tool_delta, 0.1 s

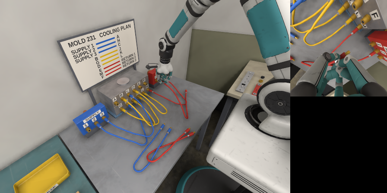R 70 495 743, -9 99 10, 74 0 68, 15, tips 0 -7 145, -15 4 119, 9 18 151, -9 17 149, 21 7 91. Base. Camera 678, -6 63 77, 100 9 0

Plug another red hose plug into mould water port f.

R537481545500500499485t500518487i498501497m491481490r508483490l500499503 B500500500
